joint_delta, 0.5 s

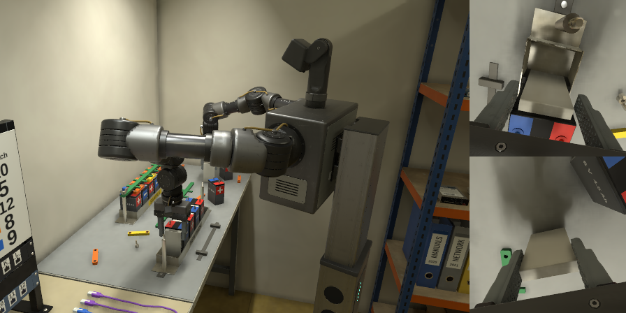R joints 92 21 -122 52 -66 21 1, 660 -326 87, 0 0 -100, -84 -55 0, 56. L joints 97 38 -120 127 -66 -11 105, 401 260 88, 0 0 -100, 95 32 0, 68. Torso joints 783. Base. Camera -294 1071 749, 47 -82 -33, -86 -52 5

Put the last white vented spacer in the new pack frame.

R610490550723427483727497 L607509517550477597357530 T493 B500500500
